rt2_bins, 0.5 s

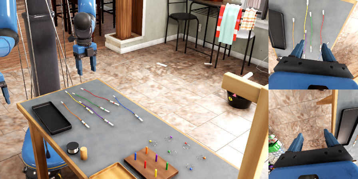R 453 -446 104, 6 6 -100, 0 100 6, 72. L 480 -51 152, 6 0 -100, 0 100 0, 60. Camera 1544 -678 719, -67 57 -48, 64 77 3

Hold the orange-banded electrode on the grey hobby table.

0 176 185 157 189 79 108 200 205 81 136 127 74 125 195
